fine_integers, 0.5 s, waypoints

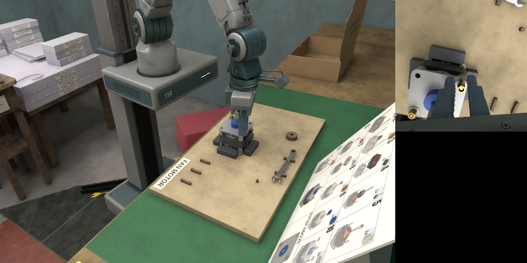R 520 -133 101, 0 0 -100, 43 -90 0, 15. Camera 890 -704 545, -57 61 -55, 75 65 -5
52020,-13255,10130,30632,6938,26,1502

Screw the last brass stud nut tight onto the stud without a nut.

51541,-13249,10214,23400,20941,13,1502
